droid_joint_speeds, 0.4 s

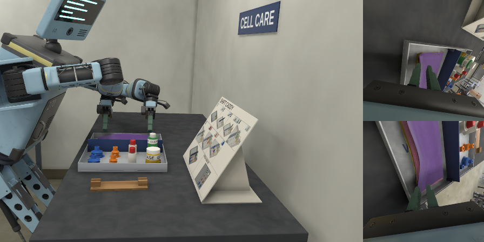R joints 126 -14 -108 95 107 -103 102, 330 19 67, 2 -58 -82, 4 -82 58, 15. L joints 95 30 -70 92 -90 69 -121, 538 30 67, 2 -57 -82, 4 -82 57, 16. Torso joints 413. Base. Camera 573 -1490 462, 7 97 -22, 100 -6 5

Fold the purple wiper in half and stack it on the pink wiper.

[0.16, 0.08, 0.15, 0.08, 0.09, 0.08, -0.07, 0.86, 0.19, 0.02, -0.01, 0.05, 0.02, 0.22, 0.17, 0.86, 0.001, 0.000, 0.000, 0.000]
